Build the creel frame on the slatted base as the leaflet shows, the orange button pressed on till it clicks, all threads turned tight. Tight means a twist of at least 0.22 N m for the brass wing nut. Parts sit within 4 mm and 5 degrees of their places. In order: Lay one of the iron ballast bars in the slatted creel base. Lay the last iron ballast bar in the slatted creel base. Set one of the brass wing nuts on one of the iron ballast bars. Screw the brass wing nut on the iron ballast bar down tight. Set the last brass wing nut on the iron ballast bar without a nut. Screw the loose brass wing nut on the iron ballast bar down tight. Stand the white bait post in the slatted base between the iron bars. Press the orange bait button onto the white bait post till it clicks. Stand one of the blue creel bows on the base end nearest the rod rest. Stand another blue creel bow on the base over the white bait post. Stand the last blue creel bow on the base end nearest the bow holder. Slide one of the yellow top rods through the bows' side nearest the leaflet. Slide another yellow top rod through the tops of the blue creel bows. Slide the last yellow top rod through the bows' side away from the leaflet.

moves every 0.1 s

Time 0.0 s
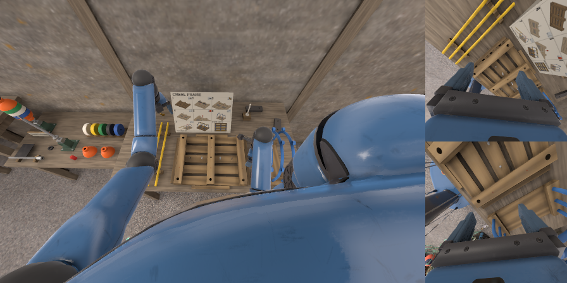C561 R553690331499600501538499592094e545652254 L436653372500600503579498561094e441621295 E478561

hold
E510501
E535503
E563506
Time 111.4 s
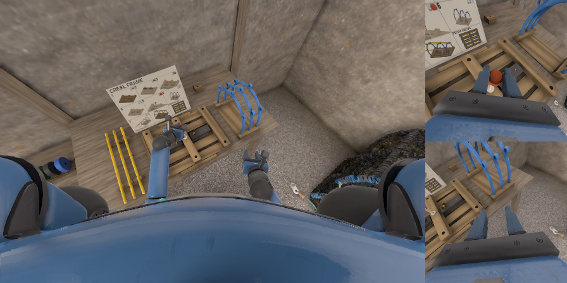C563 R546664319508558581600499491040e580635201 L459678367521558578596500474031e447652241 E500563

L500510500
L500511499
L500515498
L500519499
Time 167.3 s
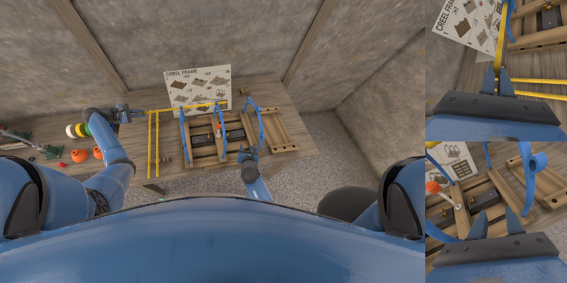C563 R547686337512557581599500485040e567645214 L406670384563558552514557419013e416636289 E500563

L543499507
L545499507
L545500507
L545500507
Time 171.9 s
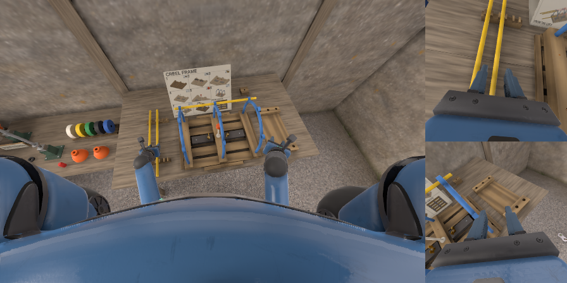C563 R578658332539557572588500453040e554645212 L414705348488571570599500517038e453651234 E500563

L499524507
L499521507500500500462
L499513504
L500505501
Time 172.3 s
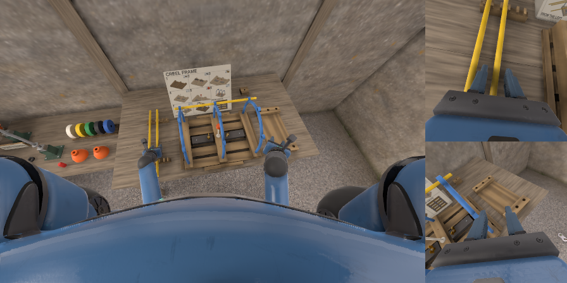C563 R578658331539557572588500453040e554645212 L414713350488571570599500517038e451651237 E500563

hold
hold
hold
hold
hold
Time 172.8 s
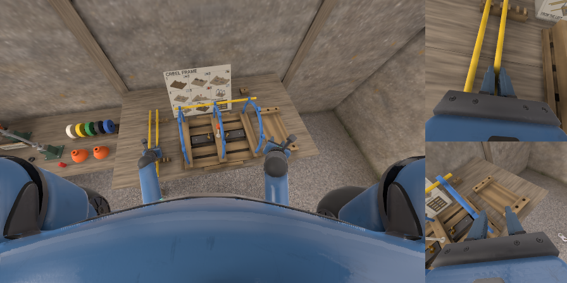C563 R578658332539557572588500453040e554645212 L414713350488571570599500517013e451651237 E500563

hold
hold
L500488500
L500476500
L500473500
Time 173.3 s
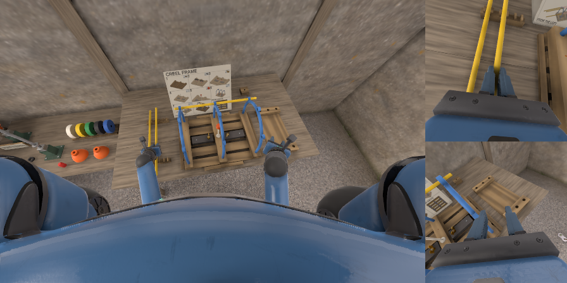C563 R578658332539557572588500453040e554645212 L414707350488571569599500517013e452651236 E500563

L500477500
L500487500
L500496500
hold
hold
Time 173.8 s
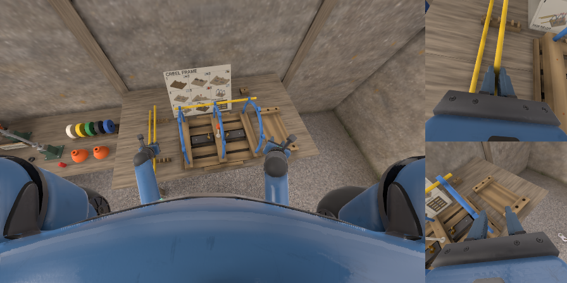C563 R578658332539557572588500453040e554645212 L414701350488571570599500517013e452651236 E500563

hold
B500500501
B497499509
B491497525
B485495542
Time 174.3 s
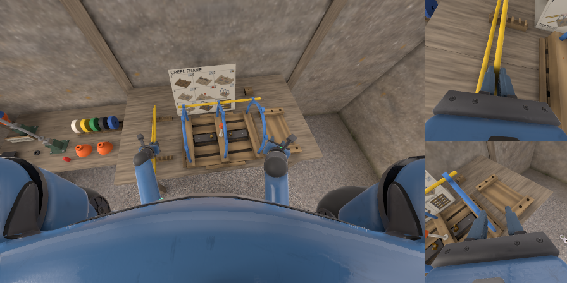C563 R578658331539558572588500453040e554645211 L414702349488571569599500517013e452651236 E500563

L500498497501500500500 B481493554
B478492561
B477492564
B479493562
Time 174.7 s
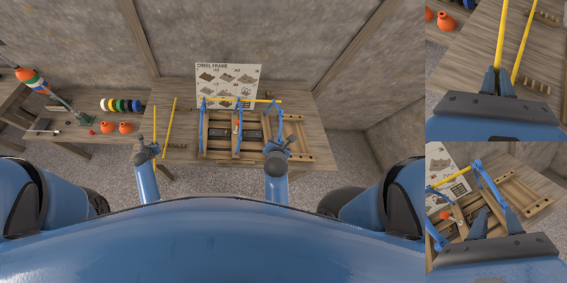C563 R578658332539557572588500453040e554645213 L414701350488571570599500517013e452651239 E500563

B482493553
B486495540
B492497525
hold
